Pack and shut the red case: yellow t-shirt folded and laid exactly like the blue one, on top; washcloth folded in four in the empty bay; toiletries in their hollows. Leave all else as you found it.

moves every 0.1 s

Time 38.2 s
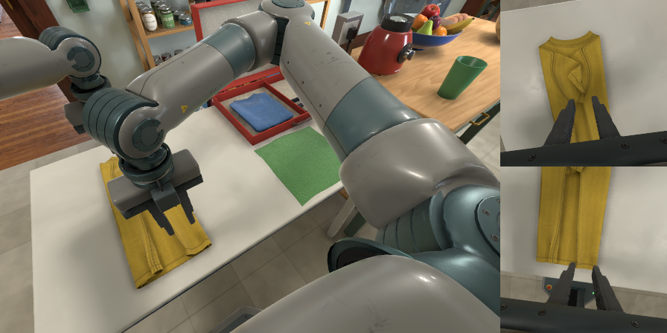C550 R463608305500600500584500554034e516537369 L422608352500600500584500555034e376535281

R509503504498515502500 L476500462502515499500
R512505506498521502500 L468500448502521498500
R513506505497524502503 L467500441503524498503e453504444
R513507505497525502500 L470500441503525498500
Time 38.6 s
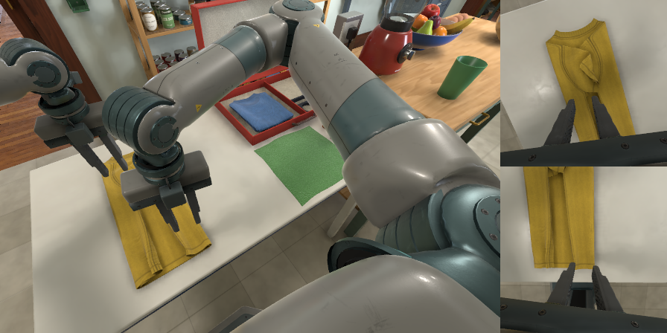C550 R466609306498600498591502541034e523539371 L415608342502600502591498541034e363536268

R512508505497525502500 L474501443503525498500
R511508505497525502500 L481501447502526497500
R509508504497526503500 L487502451502526497500
R507508502497526503500e519508503 L495501456502526498500
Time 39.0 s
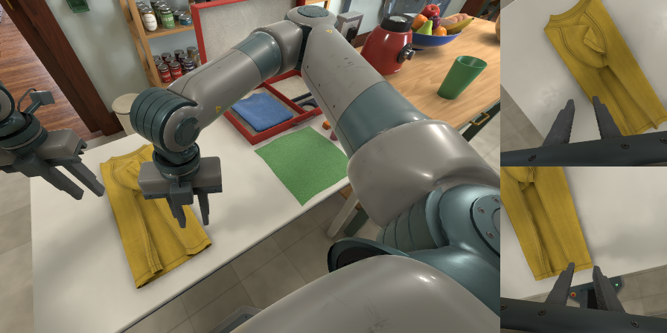C550 R469612308495600496599506511037e530543373 L407609323506600505599494511037e352538251

R506508501497526502500 L503502460502525498500
R504508500497525501500 L512502463502525499500
R502508499497526500500 L519504465502526500500
R501507498497526500500 L526506467502526501500
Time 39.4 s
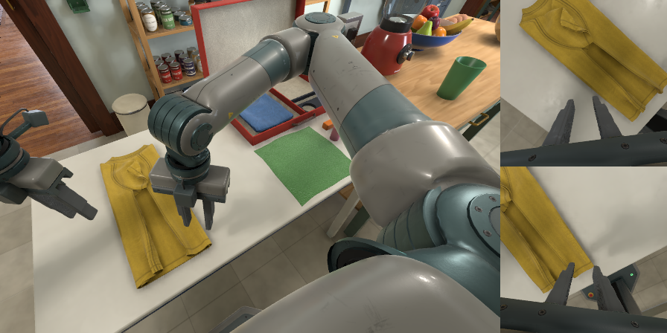C549 R471616309492599494598507482037e534546374 L409610311509599506598492483037e348541242

R500507498498526499500 L530509467503526501500e499504497
R500507497498526499500 L533511467503526501500
R499508497498526499500 L535513466502526501500
R499508497497526499500 L537515467502526501500
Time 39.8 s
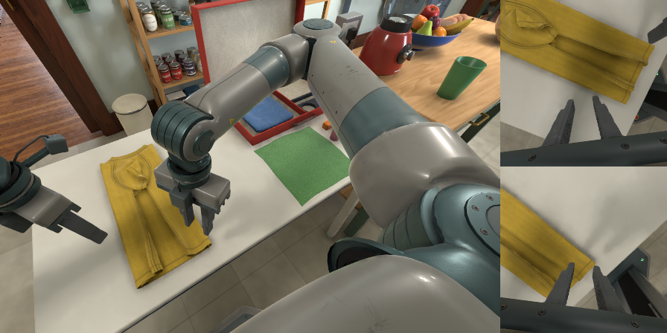C550 R471618308491599494591506458037e534548374 L417613302509599507591495459037e347542242

R498509497497526499500e500508500 L537517469502526501500
R499510497497526499500 L536518472502526501500
R498511497498526499500 L535519475502526501500
R497512497498526499500 L532520479503527501500
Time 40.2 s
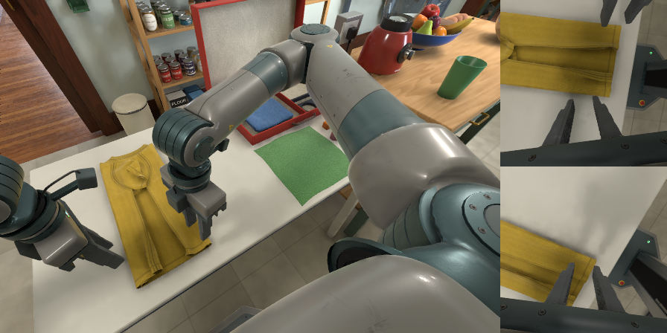C550 R470621307491599494573502431037e533550374 L429619291509599507573497432037e349545246

R497514497498525499500 L528521483503525501500
R497518496498518499500 L524523488502519500500
R497521496 L520523493
R497517497 L514517496
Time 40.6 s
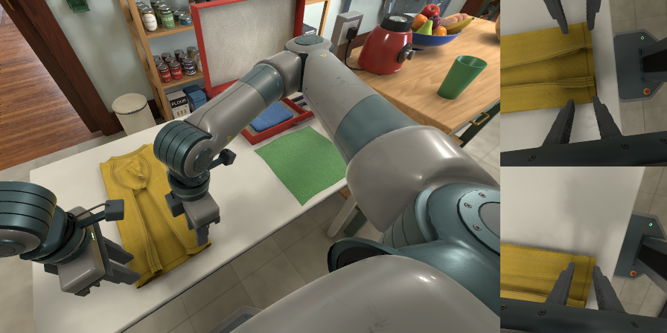C549 R469626307490599493556500417037e532556373 L437626287510599507556500417037e352551252

L508510498
hold
hold
hold
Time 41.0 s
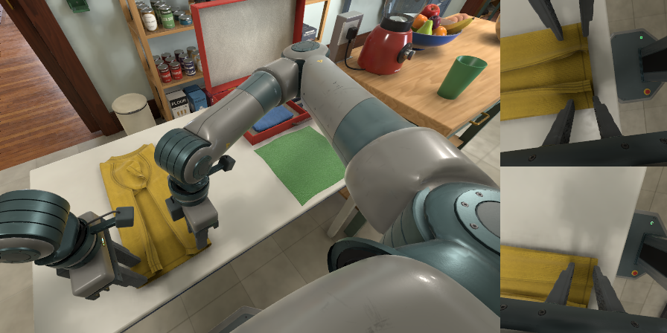C549 R468629306490599493555500417037e531558373 L439629287511599507555500416037e353554254

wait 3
R501499499
R502499500 L501500500
hold
hold
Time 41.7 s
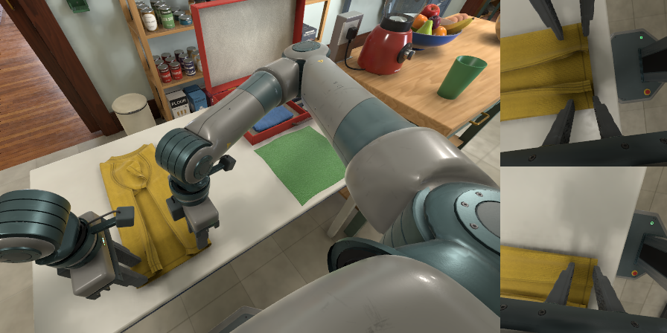C550 R468629306490599493555500417037e531558373 L439629287511599507555500416037e353554254

L501499500
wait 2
R501505499 L501505499
R501511499 L501510499
R501513499 L501513499e501508500
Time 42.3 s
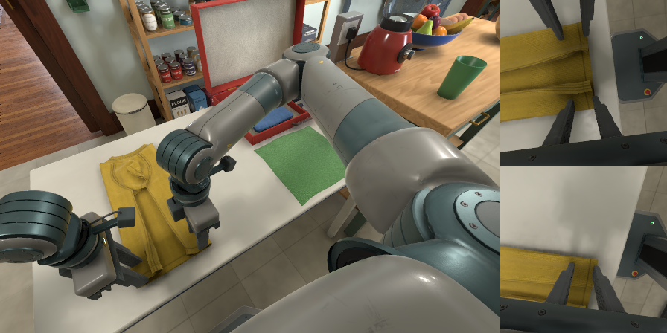C549 R468630306490599493555500417037e532559373 L439630287511599507555500416037e353555254

R501511500 L500511500
R501508500 L500508499
R501506499 L500506499
hold
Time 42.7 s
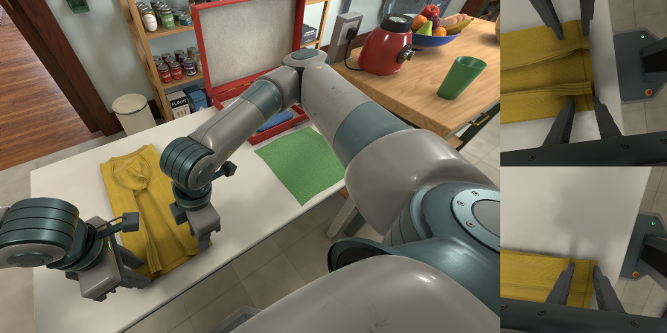C549 R468634307490599493555500417037e532562373 L439634287511599507555500416037e353557254

hold
hold
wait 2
R499502501500500500495 L499501501500500500495
R498502503500500501490 L498501503500500501490
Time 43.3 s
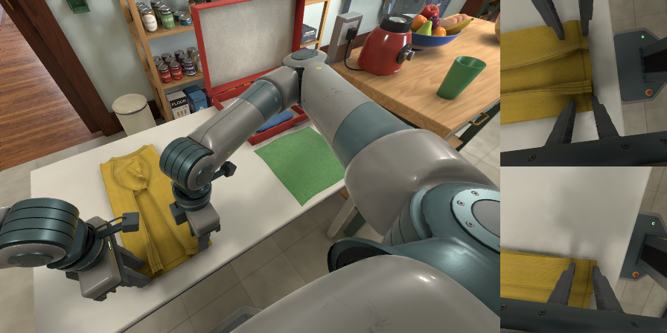C549 R468634307490599493555500417027e532562373 L439634287511599507555500416027e353557254

R497502504 L497501504
R498502504500501500495 L497501504500500500495
R498502504500501500500 L497501504
R498502504500500500494 L498501504500499500495
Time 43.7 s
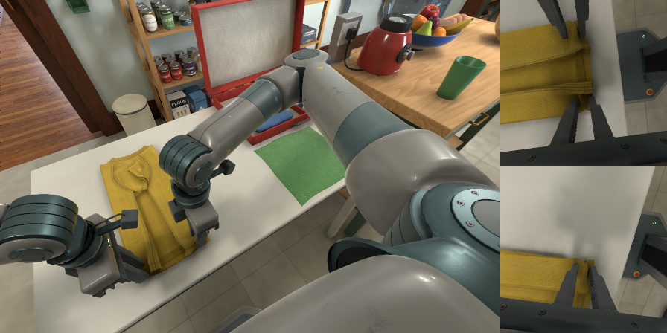C549 R467634308490599493555500416017e532562373 L438634289511599507555500416018e353557254

R498502504 L498501503
R498502504500500500495 L498501503500500500494
R498502503 L498501503
R498502503 L498501503
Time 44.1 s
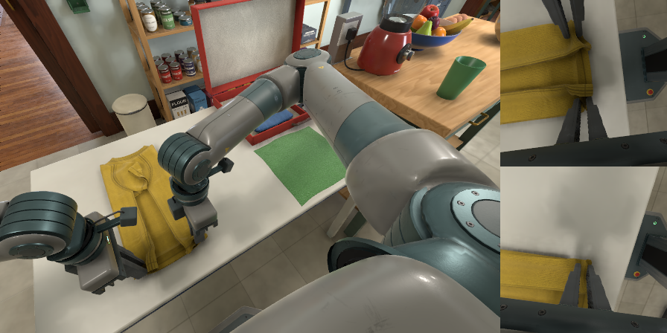C549 R467634309490599493555500416012e533562373 L437634290511599507555499416012e352557254

hold
hold
hold
R500502500501500500496 L500501501500500501497
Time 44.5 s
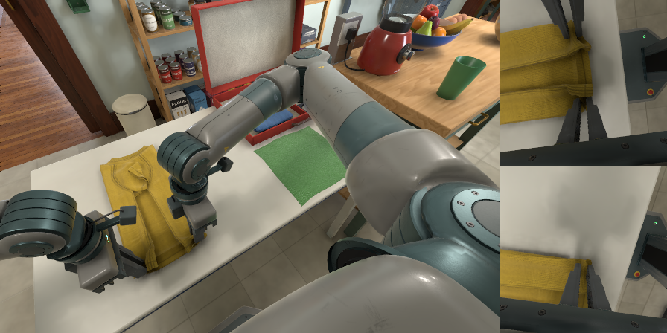C549 R466634310490599493555500416012e533562373 L437634290511599507555499416012e352557253

L500501501500500501497
R500502500 L500501501500500501497
hold
L500501500500500500505
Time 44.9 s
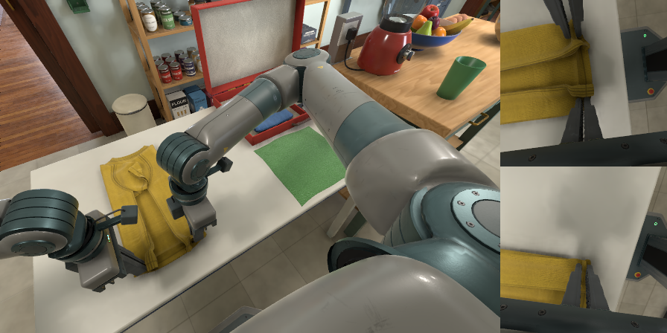C549 R466634310490599494555500417009e533562373 L437634290510599506555500416004e353556254

hold
L500501500500500500495
R500502500
hold
